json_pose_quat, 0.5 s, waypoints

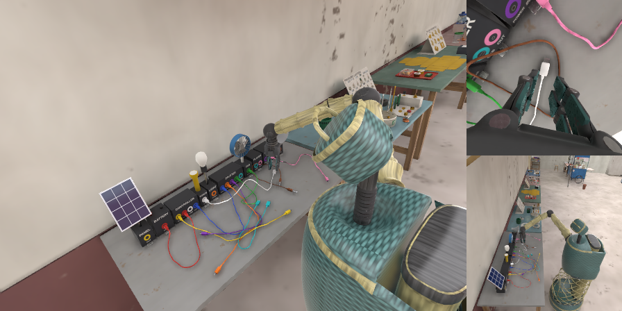R 747 -417 67, 0 -1 -100, -89 -46 1, 31. Base. Camera -154 532 976, 68 -51 -52, -66 -74 -14
{"arm": {"position": [0.747, -0.417, 0.067], "rotation": [0.003, 0.855, -0.518, 0.000], "gripper": 0.031}, "base": [0.000, 0.000, 0.000]}

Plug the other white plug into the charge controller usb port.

{"arm": {"position": [0.750, -0.414, 0.024], "rotation": [0.003, 0.869, -0.495, -0.001]}}
